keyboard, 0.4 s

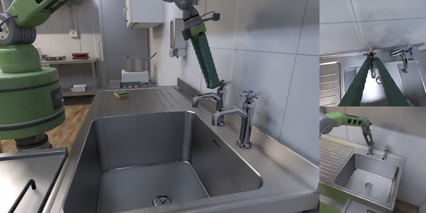R 204 158 763, 35 93 -6, 18 -13 -98, 8. Camera 1237, 0 31 95, 100 1 0

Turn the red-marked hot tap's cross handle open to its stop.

> d2 s7 k5 q12 x8
